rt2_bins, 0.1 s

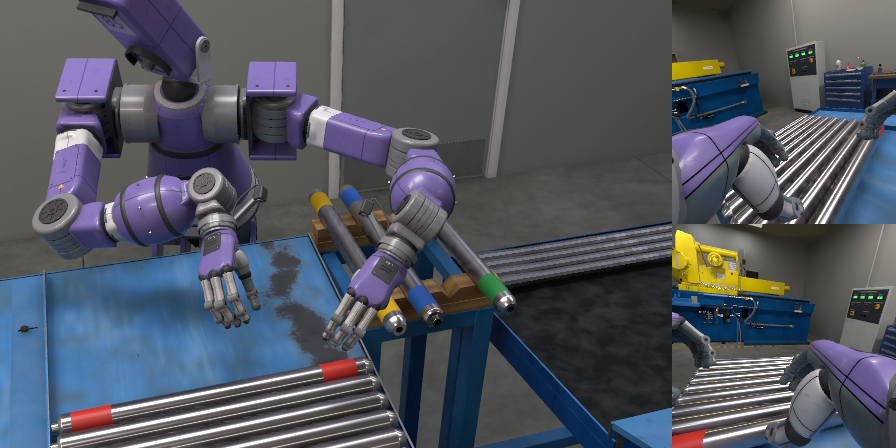R 574 161 1064, 38 42 -82, 92 -28 28, 51, tips 15 14 124, 21 79 125, 4 80 125, -12 80 121. L 619 304 1064, 8 -49 -87, -94 25 -23, 50, tips 15 -14 125, 21 -79 125, 4 -79 126, -13 -80 121. Base. Camera 1632 252 1843, -86 4 -50, 3 100 2

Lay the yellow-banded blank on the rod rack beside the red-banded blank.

0 122 135 127 129 131 120 120 128 128 128 128 128 128 128 128 128 128 128 128 126 135 127 129 128 119 122 128 128 128 128 128 128 128 128 128 128 128 128 128 128 128
